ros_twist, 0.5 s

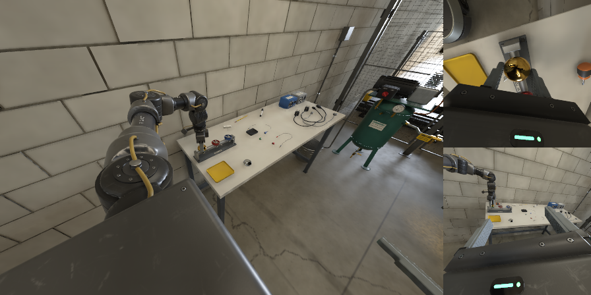R 414 -43 406, 31 95 -7, 88 -26 40, 110. L 392 680 84, 0 0 -100, 47 88 0, 54. Camera 99 69 660, 44 61 -66, 81 -58 0

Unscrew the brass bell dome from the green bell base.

right_twist: {linear: {x: 0.000, y: 0.000, z: 0.000}, angular: {x: 0.00, y: 0.00, z: 0.00}}
right_gripper: {position: 0.110}
left_twist: {linear: {x: -0.001, y: 0.001, z: 0.000}, angular: {x: 0.00, y: 0.01, z: 2.14}}
left_gripper: {position: 0.044}
